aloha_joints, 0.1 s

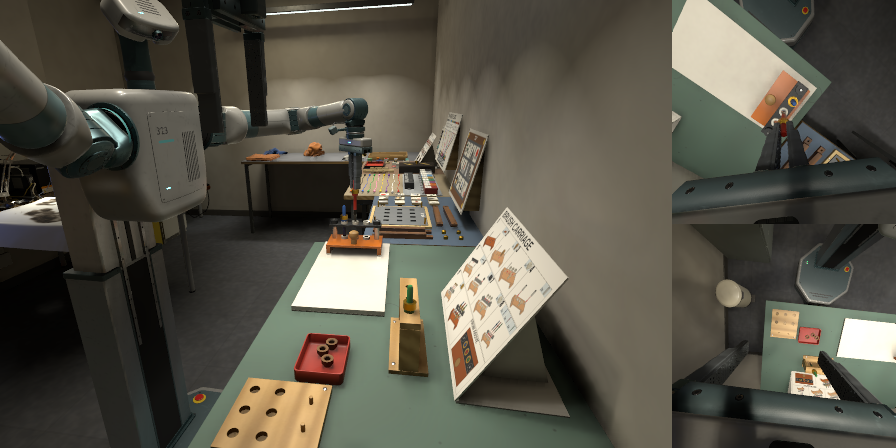R joints 135 58 -101 110 -58 108 -125, 463 -346 512, 0 0 -100, 0 100 0, 128. L joints 86 75 -79 114 92 -97 87, 493 460 255, -1 0 -100, -74 68 1, 11. Torso joints 762. Base. Camera 698 -831 528, -20 93 -30, 98 20 -3
[1.495, 1.310, -1.371, 1.997, 1.604, -1.699, 1.515, 0.08, 2.356, 1.016, -1.755, 1.915, -1.011, 1.885, -2.190, 1.00, 0.762, 0.000, 0.000, 0.000]

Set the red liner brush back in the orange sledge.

[1.445, 1.317, -1.390, 2.003, 1.565, -1.640, 1.511, 0.00, 2.356, 1.016, -1.755, 1.915, -1.011, 1.885, -2.190, 1.00, 0.762, 0.000, 0.000, 0.000]
